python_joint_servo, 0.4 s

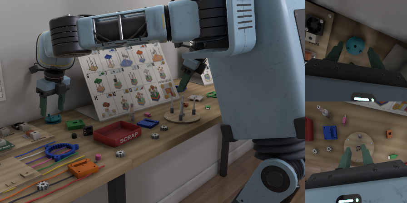R joints 105 13 -103 137 -126 90 -74, 297 -6 119, 37 14 -92, 34 -94 0, 29. L joints 100 40 -99 69 -99 64 -139, 625 332 46, 21 3 -98, 15 -99 0, 68. Torso joints 464. Base. Camera -385 927 429, 63 -71 -30, -75 -66 0
right.servo_j([1.827, 0.233, -1.795, 2.397, -2.191, 1.572, -1.286])
right.gripper.move(0.029)
left.servo_j([1.752, 0.706, -1.732, 1.213, -1.736, 1.124, -2.423])
left.gripper.move(0.068)
torso.move(0.464)
base.move(0.000, 0.000, 0.000)

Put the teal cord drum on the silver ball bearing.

left.servo_j([1.712, 0.685, -1.736, 1.169, -1.744, 1.086, -2.431])
